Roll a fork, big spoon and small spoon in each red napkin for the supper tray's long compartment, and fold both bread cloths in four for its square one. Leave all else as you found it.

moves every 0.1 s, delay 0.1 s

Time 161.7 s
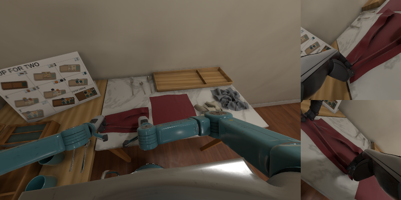C552 R491636304500600500486500599000t512548620i520553624m504558625e566590292 L436635304500600501514501401000t513454621i516442625m503445624e377572242

hold
R501500501 L500499500
R501498501 L500498501
R500494502 L499496501m501508496
R500490503 L499493502499500500500t506475487i503522490
R500487505499500500500 L499491503498500500500
R500486507498500500500 L499491504497500499500
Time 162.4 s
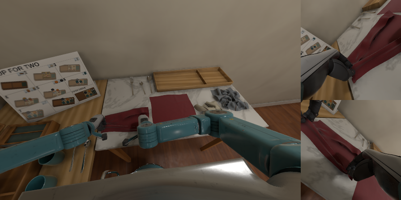C552 R491633305500600500486500599000t512548620i520553624m504558625e567590293 L435633305500600500514500401000t516454621i521442625m504447623e377571242

R499486508498500500500e499492509 L498491505497500499500t502475486i497522490m501506497
R498486509497500500500 L498491506497500500500e498493508
R498487510496500500500 L498492507497500500500
R499488512496500499500 L498493508496500500500
R499490513497500499500 L498493508496500499500i499523489
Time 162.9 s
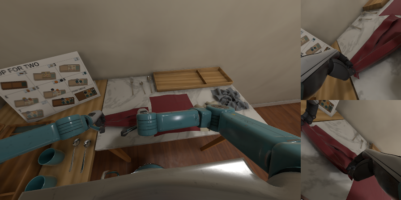C552 R490625309500600494486506599000t512548620i520553624m504558625e566586297 L434628308501600495514495401000t517453621i520442625m504449622e376568245

R498490513497500500500 L498494508496500500500
R498491513496500500500 L498495508496500500500
R498491514496500499500 L498495509497500500500
R498492515496500499500 L498495509497500499500
R498494515496500500500 L499496509496500499500
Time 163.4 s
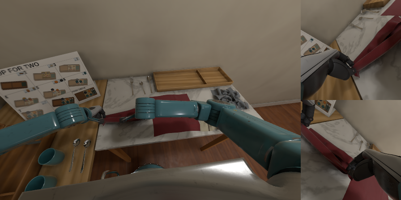C552 R489620316502599488486512598000t512548620i520553624m504558625e565582300 L433625312501599488514488402000t519453621i525442625m505450622e377566249

R498496516496500500500 L499497510496500499500m500504498
R498497517496500499500 L499497511496500500500
R498499517496500499500 L498498511496500500500
R498500516497500500500 L498499510496500499500t501475486
R498500516497500500500 L498500510496500499500
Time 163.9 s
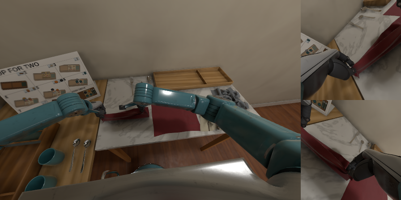C552 R488618325503598480487521597000t512548620i520553624m504558625e562578302 L432624317503598480513479403000t519452621i525442625m504451621e379566254

R498500516496500500500e496492505 L499500510497500500500
R499501510 L500500507498500500500
R499500504 L500500502
R500500500
hold
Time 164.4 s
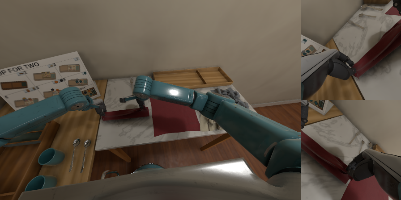C552 R488619329503597476487524596000t512548620i520553624m504558625e561576304 L432624320503597476513476404000t519452621i525442626m504451621e381566257

hold
hold
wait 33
R499503506499500499500 L500501504498500500500
R498505513497500499500 L499503508497500500500
R498507516496500500500 L499504510497500499500
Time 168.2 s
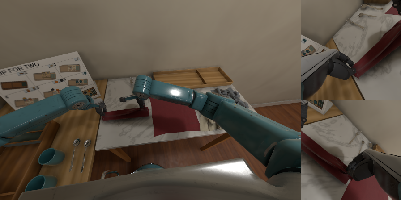C552 R487619331504597475487525596000t512548620i520553624m504558625e561576304 L432624321503597475513474404000t519452621i525442626m504451621e381566258

R498508515496500500500 L499505510497500499500
R498508514497500500500 L499505510497500500500
R498509514497500499500 L499505510497500500500
R499510513497500499500 L499506509497500500500
R498510512498500500500 L499507508497500500500
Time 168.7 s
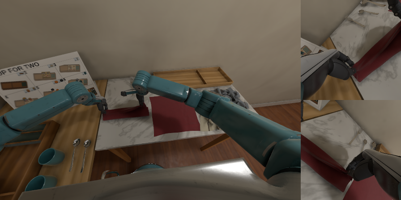C552 R486624338505595468487532594000t512548620i520553624m504558625e557575305 L432627326504595469513469406000t519452621i525442626m504451621e384567262

R499511512498500500500 L499508507497500500500
R499512511497500500500 L500508507497500499500
R499512509 L500507506
R499510508499500500500 L500506505498500500500
R499507505499500500500 L499505503
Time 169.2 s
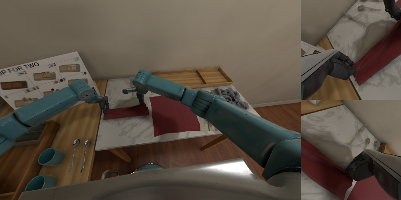C552 R486630344505593464487536592000t512548620i520553624m504558625e552574304 L431631329505593464513464408000t519452621i525442626m504451621e388569265

R499504504499500500500 L500503502
L500501501
hold
hold
hold
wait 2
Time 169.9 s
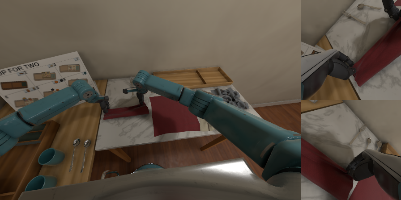C552 R485631345505593463487537592000t512548620i520553624m504558625e550574304 L431632330505593463513463408000t519452621i525442626m504451621e389569266

hold
R500501500 L500501500
R500503501 L500503501
R500505502 L500505503
R499505502 L499504503
Rt507521489i499483492 L499503503t500476487i495523490
R500502501t505513494i500488495m500492497 Lt499485492i495517493m500499500
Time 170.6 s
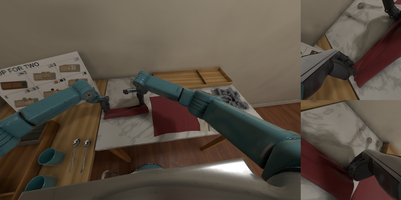C552 R485633346505593463487537592000t513548620i521553624m504559625e549575304 L431633331505593463513463408000t518452621i524442626m504451621e390570267

R500501501t503497501i499499499m500498499 Lt498502500i497506498m500493503
Rt502485504i499507501m500502500 Lt498514503i500498499m500488504
Rt503483504i498508501m501503500 L500500501t498516503i500497499m500487504
Rt504483503i499508501 Lt497516503m500489503
Rt501493501i499503501m500502500 Lt499507501m500497501
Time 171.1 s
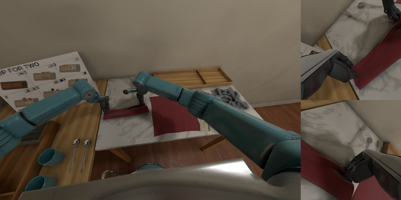C552 R485633346505593463487537592010t515535624i521560625m504560625e549575304 L431633332505593463513463408010t516465624i521440625m504440625e390570267

Rt500499500 Lt500501500
Rt499499500i500502500m500503500 Lt500501500i500498501m500499500
R500499502 L500499501i500497501
R500498503m500503500 L500498503t500502500m500498500
R499496505t500497500i500503500m500503500 L499496505t500504500i500497500m500496500
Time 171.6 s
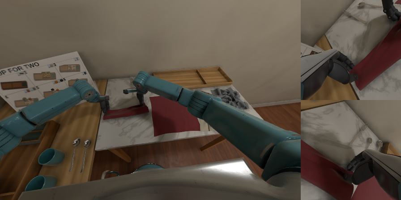C552 R485633347505593463487537592019t515530624i521564625m504564625e549574304 L431633332505593463513463408019t515470625i521436626m504436626e390570267

R499496507 L499496507
hold
L500499502
hold
R500500500
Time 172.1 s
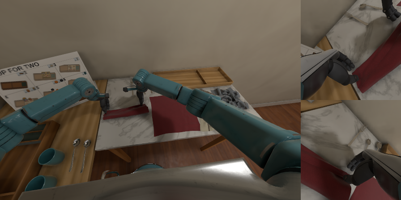C552 R485632349505593463487537592024t515527624i521566625m504566625e548573304 L431632334505593463513463408025t515473625i521434626m504433626e391569269

Rt500499500i500501500m500501500 Li500499500
R500498501 L500499500
R499496501501499500500t500498500i500503500m500503500 L500497500501500500500t500501500i500498500m500499500
R498493501503498501500t500497500 L500493502502501500500t500503500i500497500m500498500e496494499
R498491501504498501500i500503500 L500491502504502500500t500502500i500498500
R497489501505498501500t500496500i500503500m500503500 L501489502505502500500t500504500i500496500m500496500
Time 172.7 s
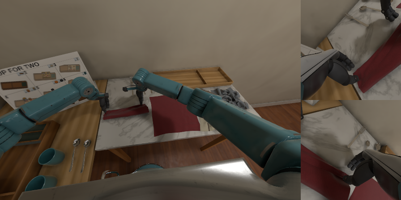C552 R484630349505594466485535593029t515525624i521569625m504569625e548573305 L431630335505594465512465407029t515475625i521431626m504432626e390568269

R495488499506498501500 L501489500506503500500t500501500i500499500m500498500
R493488496506497502500t500495500i500505500m500505500 L501489499506503500500t500505500i500495500m500495500
R492489493506497502500t500498500i500502500m500502500 L502490497507503500500t500502500i500499500m500499500
R492491491506498502500t500495500i500505500m500505500e506499501 L502490495507502500500t500507500i500494500m500494500
R492491490507498501500t500498500i500502500m500502500e505499501 L502491494507502500500t500501500i500499500m500499500
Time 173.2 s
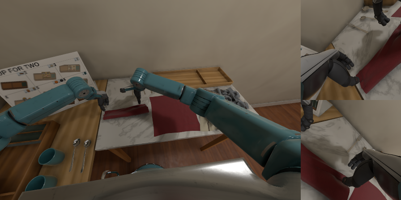C552 R481624348503597476480524595039t515520624i521574625m504574625e551573305 L431624335503597476507476403037t515479625i521427626m504427626e386566265

R491491489507497501500t500494500i500506500m500506500 L503492494507503500500t500506500i500494500m500494500
R490493488506497501500t500498500i500502500m500502500 L504493493506503500500t501501500i500499500m500499500
R490494485506497502500t500493500i500506500m500506500 L503494491506503500500t501507500i500494500m500494500
R488496482506497502500t501498500i500501500m500502500 L503496489507503500500t500501500i500499500m500499500
R488498480506497501500t501493500i500506500m500507500 L504497488507503500500t500506500i500494500m500494500
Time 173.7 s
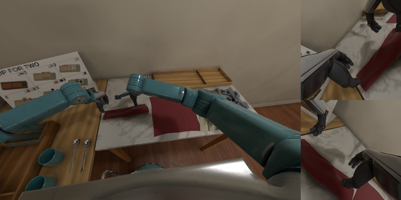C552 R476620341501599489475511596052t515514624i521580625m504580625e553574305 L433621331501599489502489401049t515485625i521421626m504421626e382566260

R487499480506497501500t500498500i500502500m500502500 L504498487506503501500t500501500i500499500m500499500
R488499482506497501500t500493500i500507500m500506500 L504498488505503501500t500507500i500494500m500494500
R490499484505497500500t500498500i500502500m500501500 L504499489504503500500t500502500i500499500m500499500
R493499488503498500500t500495500i500504500m500504500 L503499493503502500500t500507500i500494500m500494500
R495500492 L501500495502501500500
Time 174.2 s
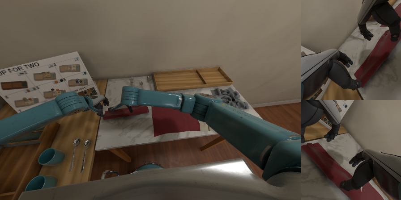C552 R470619332500600499470501595063t515508624i521586626m504586625e551577303 L435620325500600499497499400059t515490625i522416626m504416626e379566254

L501500498
R499500499501500500500t500499500i500501500
hold
hold
R500501502t500501500 L499500501t500499500
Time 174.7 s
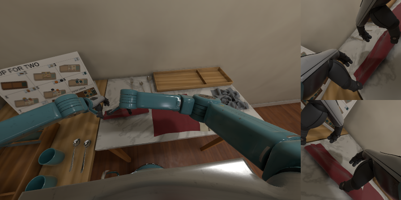C552 R469619331500600501469500595068t515505624i521588626m504588625e550577302 L435620325500600500496500400068t515495625i522412626m504412626e378566252

R500501503t500503500i500498500m500498500 L499501502501500500500t500495500i499502500m500502499
R499502506502500501500t500505500 L499503503502500501500t500499500i499500500
R498503509503500501500t501512500i500493500m500496500 L498504504503500501500t500497500i500501500
R498504511504500500500t500503500i500497500m500496500 L497505505504500500500t501486499i500509499m500505499
R497504512504500500500t500506500i500496500 L496506506504500500500t500497500i500503500m500505501
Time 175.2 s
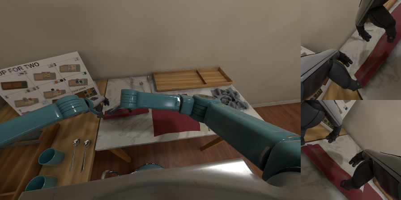C552 R469621334499600503470497595057t516513624i521584626m504585625e550577302 L435621326499600503496503400063t515492625i521413626m504414625e378566252

R497505512504500501500t500516498i500489499m500492499 L497506507504500501500t500497500i500504500m500505501
R497505512505500501500t500503500i500495500m500496500 L498505507504500501500t500497500i500504500m500502501
R498505512505500501500t499500500i500499500m500499500e498498502 L497505507505500500500t501484498i500512499m500504499
R497505513504500501500t500502500i500497500m500497500 L496506507505500500500t500497500i500503500m500505500
R497507512504500500500t500499500i500498500m500498500 L496508506504500501500t499499500i500502500m500503500
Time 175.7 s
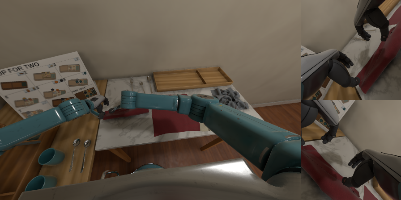C552 R467623341498599511470489595045t515519624i521577625m504580625e549577302 L433624330499599511496511401040t516478624i521425625m504421625e379568251

R498510510503500500500t500502500m500499500 L498509506503500501500t499504500m500503500
R499512508502500500500t500498500m500497500 L498511504502500500500i500501500
R499513506 L499511503t500501500e502502501
R499510504 L499509502
R499507502501500501500 L500506502
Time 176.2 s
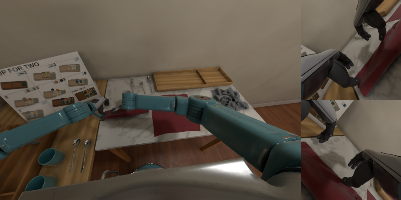C552 R466629345498599515470485594041t515519624i521575625m504575625e547578301 L432629333498599515496515401041t515481624i521425625m504425625e380571251

R500506501 L500506501
R500507501 L500507501
R500507501 L500506501
R500506500 L500505501
R500505500 L499504502
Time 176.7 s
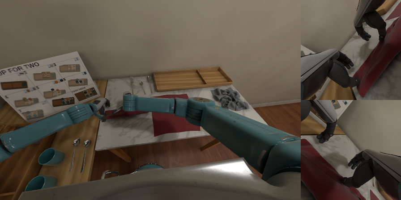C552 R466632346498599516470484594041t515519624i521575625m504575625e546579300 L432632333498599515496515401042t515481624i521425625m504425625e381572251

R500504501 L499504504
R500503502 L499503505
R500501503 L499502506
R500501503 L499501507
R499500503 L500501507
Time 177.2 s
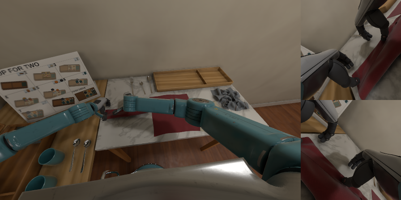C552 R466634347498599516470484594041t515519624i521575625m504575625e546580300 L431634336498599515496515401042t515481624i521425625m504425625e382573252

R499500504 L499501507
R499500505 L499500507
R500500505 L499500507
R500500504 L499500507
R499500504 L499500507
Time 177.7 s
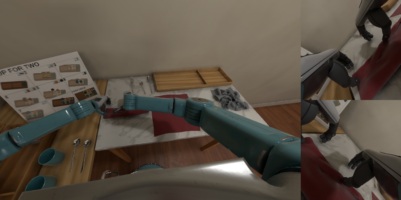C552 R466634349498599516470484594041t515519624i521575625m504575625e545579300 L431634340498599515496515401042t515481624i521425625m504425625e383573254

R499500504 L499500507
hold
R500500501
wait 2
R500498500 L500498500
R501495499499500500500t500499500i500501500m500501500 L501496499500500499500
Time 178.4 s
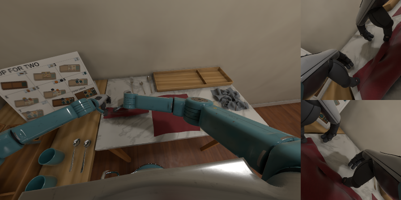C552 R465634351498599516470484594041t515519624i521575625m504575625e544579300 L430634342498599515496515401042t515481624i521425625m504425625e384573256

R501491497498499501500 L501492498499500498500
R501488495497499502500t500498500i500502500m500502500 L502489496498500498500
R501487492496500503500i500501500 L503488494497500497500m500501500
R501487489496500503500t500498500i500502500m500502500e509496504 L504489491497501496500m501500500
R501489485496499502500i500501500 L506490488496501496500t500496500i500503500m500501500
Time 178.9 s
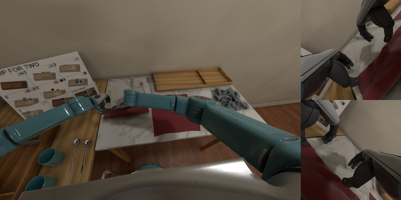C552 R466629348495599512469487594044t515518624i521576625m504576625e547578301 L431629340502599513497513401041t515481624i521425625m504425625e382571255

R500491483496499502500t500498500i500502500m500502500 L507492486496501497500t500499500i500501500m500501500
R501494482495499502500 L507495485497501497500t500496500i500503500m500502500
R500496482495499502500t500498500i500502500m500502500 L507497485497501497500t500501500i500501500m500499500
R500499481496499502500i500501500m500501500 L507500485497501497500i501500500m500501500
R501502481497498502500i500501500m500501500 L508503485497502497500t500501500i500499500e496496497
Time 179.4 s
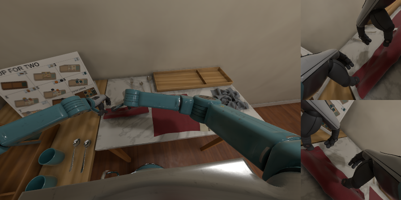C552 R466625339491599504468493595048t515516624i521578625m504579625e551578302 L435626333508599507495507400037t515479624i521428625m504426625e380569252

R501505482497498501500 L507505486497502498500
R500507485497499501500 L506506488497501498500
R500509489 L504509490
R500511492 L503510493
R500509496e501501499 L502508497
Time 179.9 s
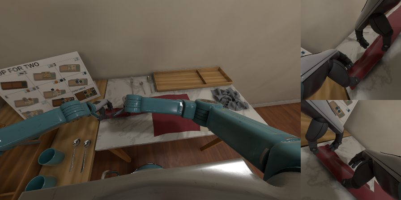C552 R466627330488599499466497594050t515515624i521579625m504580625e554582300 L439628325512599502493503400038t515480624i521427625m504427625e379568250

R500507498 L501506499
R501507500 L500506500
R500508500 L500507500
R500508500 L500506500
R500507500 L500506500
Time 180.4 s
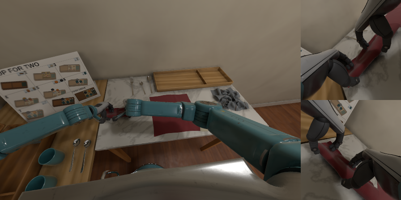C552 R466632329488599499466497594050t515515624i521579625m504580625e554583299 L439632325512599502493503400038t515480624i521427625m504427625e379570250

R500506500 L500505500
R500505500 L500504500
R500503500
R500502500 L500501500
hold
